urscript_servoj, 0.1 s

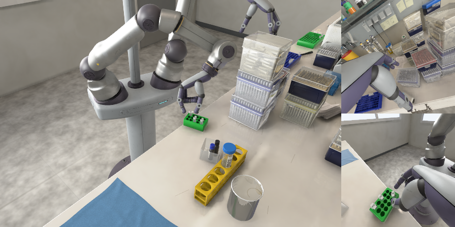R joints -54 59 78 -32 99 -150, 444 40 45, 48 -27 -83, -64 -76 -13, 10, tips 16 29 137, 24 73 138, 5 36 98, -11 30 87. L joints -7 -20 115 -43 54 49, 351 400 253, 9 -10 -99, -86 -51 -3, 106, tips 17 12 136, 28 -115 137, 5 -116 138, -18 -116 134. Camera 1067 -378 596, -70 38 -61, 47 88 1
servoj([-0.9413, 1.0317, 1.3578, -0.5544, 1.7195, -2.6258]) # right
rq_move(232) # right
set_thumb([0.016, 0.029, 0.137]) # right
set_index([0.024, 0.073, 0.138]) # right
set_middle([0.005, 0.036, 0.098]) # right
set_ring([-0.011, 0.030, 0.087]) # right
servoj([-0.1201, -0.3411, 2.0032, -0.7429, 0.9427, 0.8581]) # left
rq_move(0) # left
set_thumb([0.017, 0.012, 0.136]) # left
set_index([0.028, -0.115, 0.137]) # left
set_middle([0.005, -0.116, 0.138]) # left
set_ring([-0.018, -0.116, 0.134]) # left

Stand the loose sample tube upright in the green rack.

servoj([-0.9490, 1.0242, 1.3497, -0.5492, 1.7355, -2.6296]) # right
rq_move(233) # right
set_middle([0.005, 0.036, 0.097]) # right
set_ring([-0.011, 0.031, 0.088]) # right
